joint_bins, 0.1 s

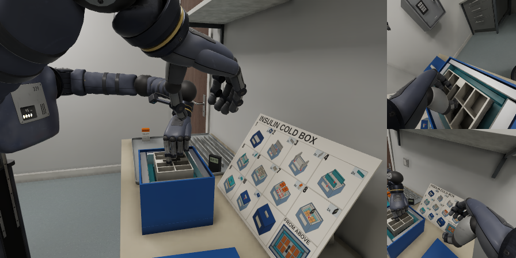R joints 93 35 -43 33 99 -90 -29, 685 -309 370, -5 47 -88, 78 57 26, 44, tips 15 17 124, 21 76 125, 4 76 125, -13 76 121, -27 79 109. L joints 87 19 -86 70 113 -65 -46, 577 -25 149, -1 -1 -100, 3 100 -1, 12, tips 15 -28 124, 15 -66 126, 7 -44 64, -10 -42 58, -21 -41 52. Torso joints 708. Base. Camera 723 -671 435, -12 95 -27, 99 13 2

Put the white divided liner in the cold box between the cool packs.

129 127 128 126 128 128 127 115 128 128 128 128 128 128 128 128 128 128 128 128 128 128 128 125 127 128 127 127 129 126 0 128 128 128 128 128 128 128 128 128 128 128 128 128 128 128 128 128 128 128
